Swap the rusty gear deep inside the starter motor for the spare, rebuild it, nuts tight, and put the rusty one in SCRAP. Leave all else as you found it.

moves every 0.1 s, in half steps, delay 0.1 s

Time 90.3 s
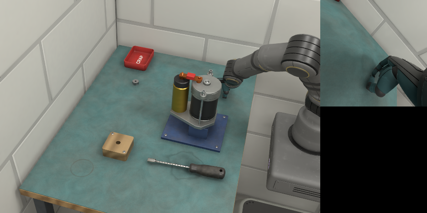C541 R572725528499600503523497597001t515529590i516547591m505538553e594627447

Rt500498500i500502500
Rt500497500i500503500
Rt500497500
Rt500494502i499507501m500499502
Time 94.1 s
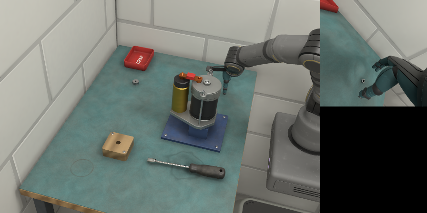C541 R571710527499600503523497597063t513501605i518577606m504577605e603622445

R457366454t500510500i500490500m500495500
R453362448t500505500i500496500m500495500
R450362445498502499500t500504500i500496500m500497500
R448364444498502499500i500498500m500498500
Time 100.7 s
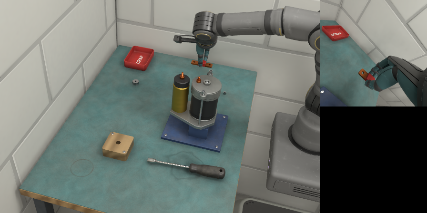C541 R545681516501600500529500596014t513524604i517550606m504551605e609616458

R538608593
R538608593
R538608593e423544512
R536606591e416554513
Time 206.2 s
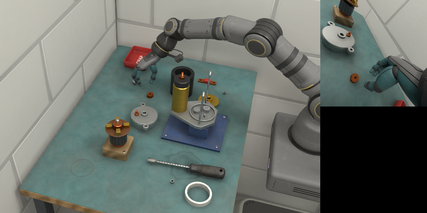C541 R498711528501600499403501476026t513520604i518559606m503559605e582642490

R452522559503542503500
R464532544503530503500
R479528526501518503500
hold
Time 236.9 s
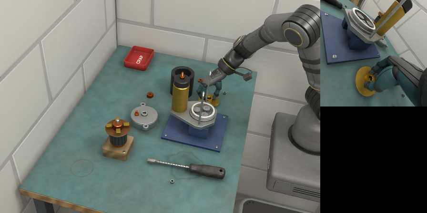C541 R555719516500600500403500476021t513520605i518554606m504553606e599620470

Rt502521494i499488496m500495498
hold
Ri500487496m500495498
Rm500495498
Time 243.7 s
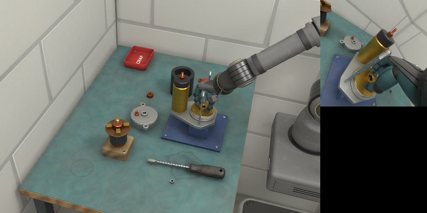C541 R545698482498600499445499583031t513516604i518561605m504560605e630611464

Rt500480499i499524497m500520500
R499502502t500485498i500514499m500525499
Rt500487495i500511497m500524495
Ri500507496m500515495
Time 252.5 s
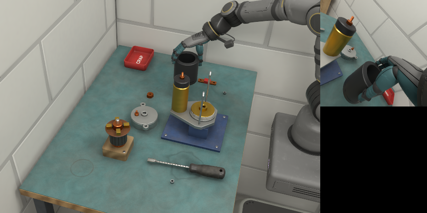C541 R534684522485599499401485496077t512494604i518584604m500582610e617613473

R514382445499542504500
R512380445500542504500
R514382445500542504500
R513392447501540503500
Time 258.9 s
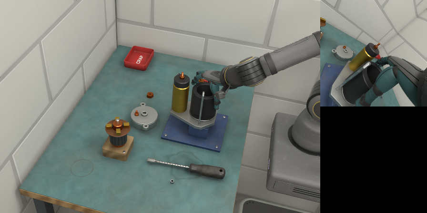C541 R545686481488598514446482582081t513484600i518595601m503595602e638612458

R499442502
R499448502
R499466502
hold
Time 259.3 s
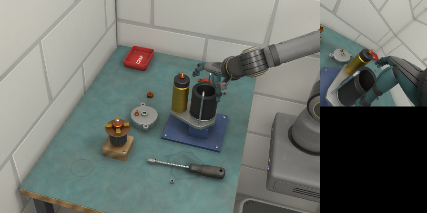C541 R545678481488598514446482582081t513484600i518595601m503595602e641613457

hold
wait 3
Ri499499501m500495500
Rt500502501i497497502m500474498
Rt500504502i496495502m501449480
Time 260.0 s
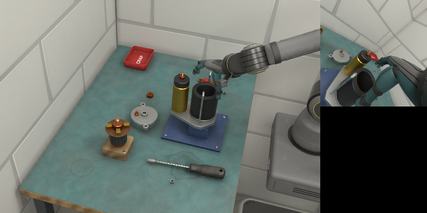C541 R545677481488598514446482582081t513484600i518595601m503594602e642613457

Rt500505503i496495503m502450468
Rm502468464
Rm501489480
Rm501497489
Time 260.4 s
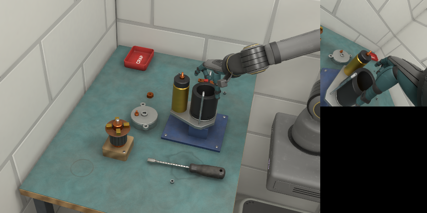C541 R545677481488598514446482582064t512488603i513590603m505540574e642613457

Rm500499495
hold
hold
hold
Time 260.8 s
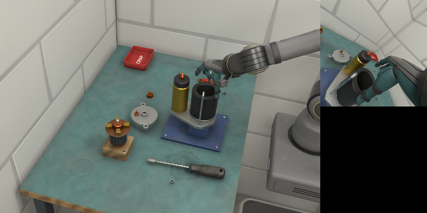C541 R545677481488598514446482582061t513489603i513589603m505537563e642613457

R488474498t500506501i500495501
R473450492498498499500t500512501i500487502
R449432483496496499500t500516501i500483502
R428434475495494496500t500513501i500485501
R405464468494492493500t500512500i500488500
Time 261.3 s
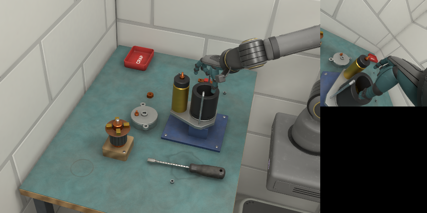C541 R542671480489598513445483582045t513500604i513578605m505537563e640613458

R388498462494492493500t500507500i500495500
R375528457492490493500t502525496i502478496m500500498
R366546452492490493500t500503500i500498500m500499500
R363554450492488493500t501514498i501485497m500500499
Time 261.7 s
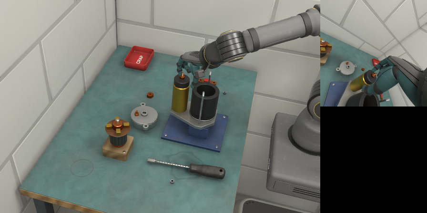C541 R526668474492599510441487580024t513513604i513564605m505537562e624612465

R361556450491488495500t499492501i499509501m500500501
R361558450491488495500
R361558450491490495500
R363558450494490493500
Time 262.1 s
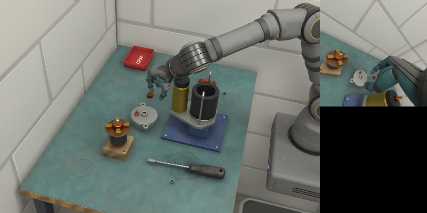C541 R505676466496600505436494577019t513517604i513562605m505537562e599620472

R370560453494490493500
R399560462495492496500
R431558474496494499500
R464540487
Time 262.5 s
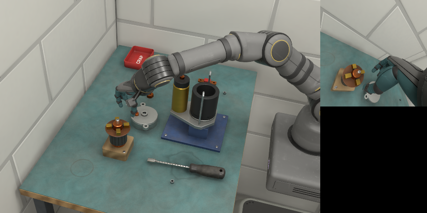C541 R485685459500600501433500574025t513513605i513566605m505537562e579638467

R483522494
hold
hold
hold
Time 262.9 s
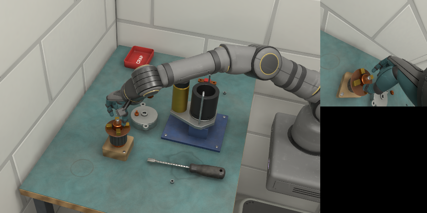C541 R480690457500600500432500573025t513513605i513566605m505537562e575644465

hold
R502502501500488500500
R502506501500478500500
R502514501500472500500
R502520501500474500500
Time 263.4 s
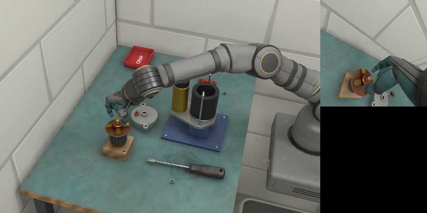C541 R480691457500600500428500570025t513513605i513566605m505537562e576643466

R500524500500480500500
R500526500
R500520500
hold
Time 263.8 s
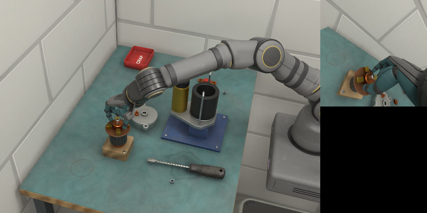C541 R480694456500600500421500561025t513513605i513566605m505537562e577641469

hold
hold
hold
hold
hold
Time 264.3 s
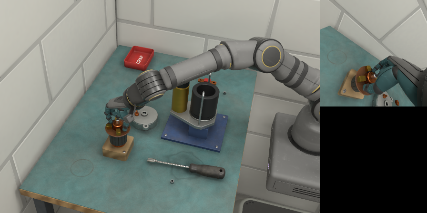C541 R480696456500600500420500560025t513513605i513566605m505537562e577641469

R501498503
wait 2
Rt500506500i499495500
hold
Rt500506500i500495500
Rt500505500i500495500
Rt500504500i500495500
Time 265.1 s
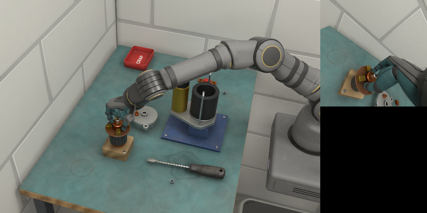C541 R480696456500600500420500560018t513519605i512561605m505537562e577641469

Rt500501500i500495500
Rt500499500i500497500
Rt501516496i502485496m500500499
Rt503532487i505471487m500500497
Rt506542478i508462478
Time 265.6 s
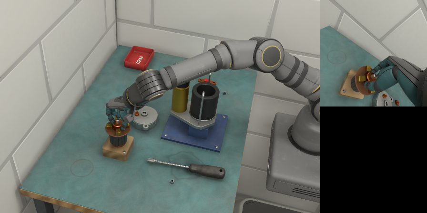C541 R480696457500600500420500560013t512521605i513557605m505537562e577641469

R502498501m500500497
Ri507462478m500500497
hold
Rm500500497
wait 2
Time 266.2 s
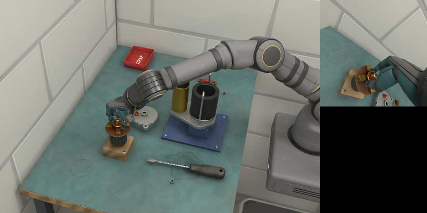C541 R481696456500600500420500560011t512523604i513556605m505537556e577641469

Rm500500498
R501494503
R501490503
R501486503m500501498
R501480503
R501470503
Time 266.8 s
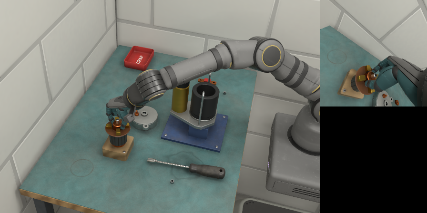C541 R481696456500600500420500560011t512523604i513556605m505537553e577641469

R502454501
R502440501
R502418501
R506406502
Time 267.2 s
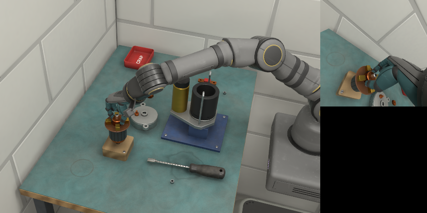C541 R480690456500600500420500560011t513523604i513556605m505538553e577640469

R514404508500504500500
R527410512500506500500e519476505
R548420520500510500500
R567426527500512500500
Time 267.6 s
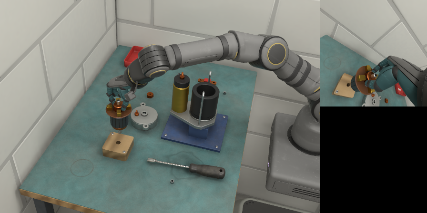C541 R483676457500600500421500562011t513523604i513556605m505538553e579638467

R584430534500514500500
R593430537500516500500
R598430539500518500500
R600430540500518500500
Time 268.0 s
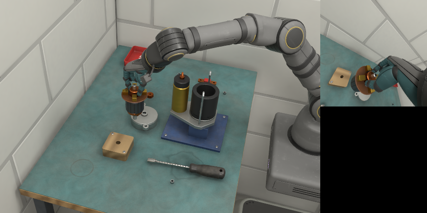C541 R495666462500600500426500567011t513523604i513556605m505538553e588628472

R600430540500518500500
R598430539498518499500
R598428539498518499500
R598428539499518497500
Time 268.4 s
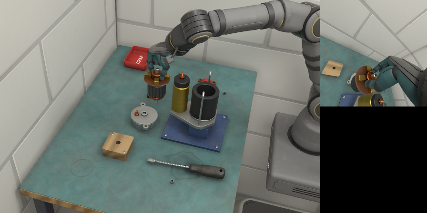C541 R510656468499600500433500574011t513523604i513556605m505538553e603618473

R597430539501518498500
R595436538501518498500
R587452535500516500500
R580472532500514500500
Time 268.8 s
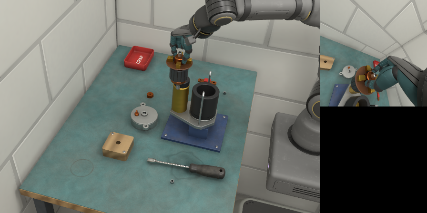C541 R525647473500600500440500580011t513523604i513556605m505538553e617613469

R580496532500514500500
R582516533500514500500
R578530531500514500500
R570536529500514500500
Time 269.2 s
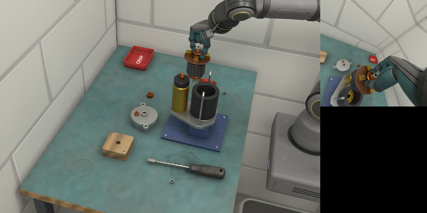C541 R537647478500600500446500584011t513523604i513556605m505538553e630612462

R552538522
R533534515
R516522508499504497500
hold
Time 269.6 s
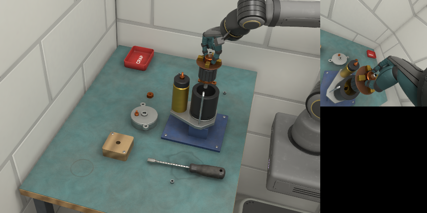C541 R545654481500600500450500587011t513523604i513556605m505538553e638613457

hold
R499496502500500500500
hold
hold
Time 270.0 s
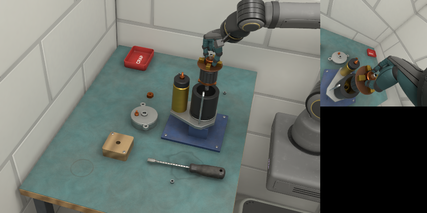C541 R545655481501600500451500587011t513523604i513556605m505538553e639613457

R501496503499500502500
R501498503500500504500
R503512503
R501526503
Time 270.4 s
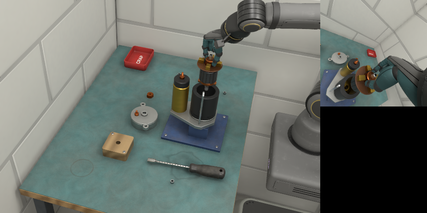C541 R545655481499600500451500587011t513523604i513556605m505538553e639613456

R501538503
R501544503
R499546502
R502548501
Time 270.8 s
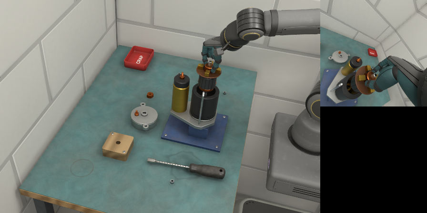C541 R546662482499600500451499587011t513523604i513556605m505538553e640613456

R500544500
R500540500
R499526502
R501512503
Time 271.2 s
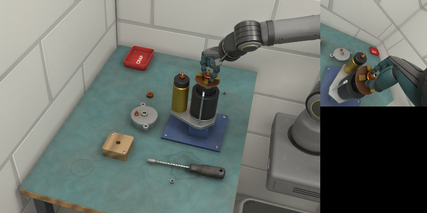C541 R545670481499600500451499587011t513523604i513556605m505538553e639613456

hold
hold
hold
hold
R499498502e498500493
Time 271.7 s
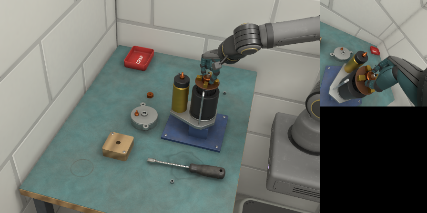C541 R546671482498600500451499587011t513523604i513556605m505538553e639613456

R499502502
R499506502
R499508502
R499510502
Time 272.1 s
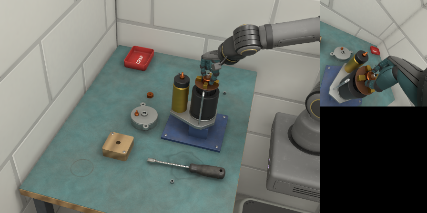C541 R545672482499600500451499587011t513523604i513556605m505538553e639613455

R499510502
R502510501
R502508501
R502508501
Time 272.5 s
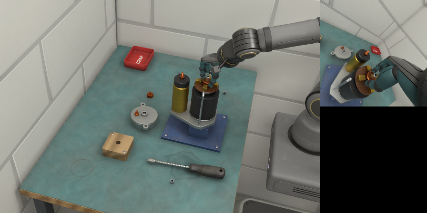C541 R545674482499600500451499587011t513523604i513556605m505538553e638613455

R499508502
R499510502
R499510502
R499510502
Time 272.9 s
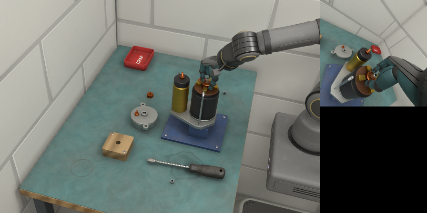C541 R545677482498600500451499587011t513523604i513556605m505538553e638613456

R499508502
hold
hold
Rt507539478i508462477
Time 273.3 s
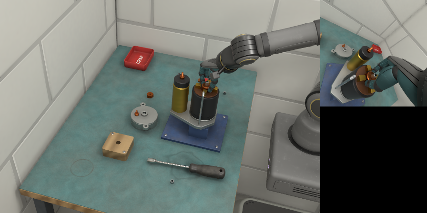C541 R545679482498600500451499587011t513523604i513556605m505538553e637612456

hold
hold
R502502501t501522492i504478492
Rt497500500i501500500
